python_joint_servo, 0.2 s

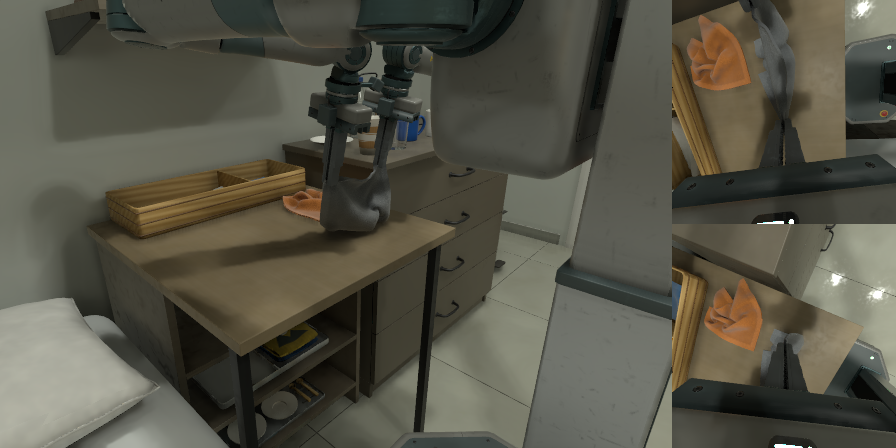R joints 69 50 -75 139 -113 98 -19, 463 -214 922, 21 0 -98, -95 -25 -20, 3. L joints 91 12 -100 127 74 -86 26, 441 -18 922, 20 -1 -98, -98 0 -20, 5. Torso joints 715. Base. Camera -176 597 1160, 65 -67 -37, -72 -70 -1
right.servo_j([1.199, 0.865, -1.310, 2.425, -1.964, 1.717, -0.339])
right.gripper.move(0.003)
left.servo_j([1.587, 0.211, -1.753, 2.211, 1.289, -1.502, 0.457])
left.gripper.move(0.005)
torso.move(0.715)
base.move(0.000, 0.000, 0.000)

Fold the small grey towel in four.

right.servo_j([1.199, 0.865, -1.309, 2.427, -1.966, 1.718, -0.336])
right.gripper.move(0.004)
left.servo_j([1.590, 0.209, -1.754, 2.213, 1.289, -1.508, 0.461])
